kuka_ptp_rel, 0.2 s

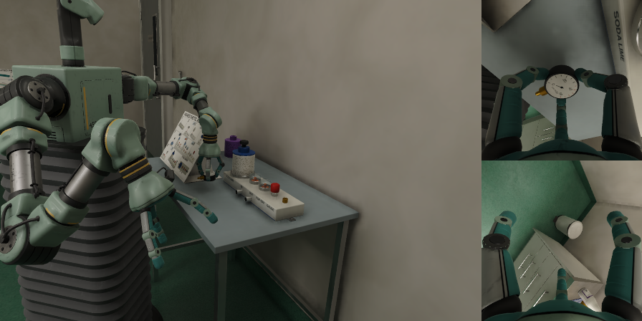R joints 28 34 0 124 102 -152 118, 504 -349 190, 53 0 -85, 70 -56 44, 142, tips 0 -82 147, 71 41 147, -71 41 147. L joints 89 71 -114 124 -129 82 73, 356 360 69, 0 0 -100, 76 65 0, 47, tips 0 31 145, 27 -16 145, -27 -17 146. Torso joints 404. Base. Camera 740 -914 547, -18 94 -29, 98 21 5

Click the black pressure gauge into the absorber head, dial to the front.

R: PTP_REL {A1 -0.15, A2 -0.25, A3 0.17, A4 -0.03, A5 -0.26, A6 -0.03, A7 -0.27}
L: PTP_REL {A1 5.05, A2 -1.60, A3 2.28, A4 1.18, A5 3.11, A6 5.92, A7 -1.02}
L: GRIP(31.7)
SET_torso({t1 1.1})
